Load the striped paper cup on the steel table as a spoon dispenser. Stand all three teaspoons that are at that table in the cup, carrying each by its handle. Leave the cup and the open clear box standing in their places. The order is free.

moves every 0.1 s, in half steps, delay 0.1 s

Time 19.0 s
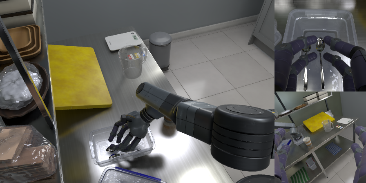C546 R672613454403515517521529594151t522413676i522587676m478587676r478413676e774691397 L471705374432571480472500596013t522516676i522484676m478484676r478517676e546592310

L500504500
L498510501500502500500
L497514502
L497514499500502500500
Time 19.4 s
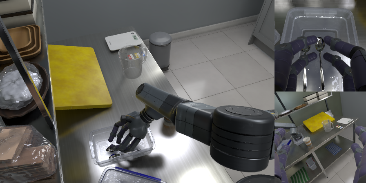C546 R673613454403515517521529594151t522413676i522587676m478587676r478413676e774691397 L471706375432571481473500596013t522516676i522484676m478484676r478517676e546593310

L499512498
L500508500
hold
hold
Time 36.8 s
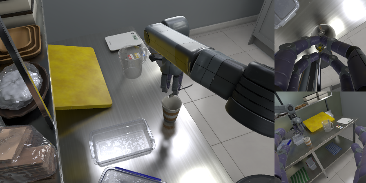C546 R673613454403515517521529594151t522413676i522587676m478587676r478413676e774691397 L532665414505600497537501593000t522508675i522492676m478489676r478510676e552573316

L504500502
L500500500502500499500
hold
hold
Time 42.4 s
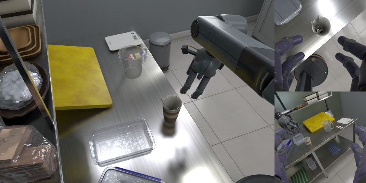C546 R673613454403515517521529594151t522413676i522587676m478587676r478413676e774691397 L546647403479596520538489592077t522548676i522452676m478452676r478548676e573564286

done
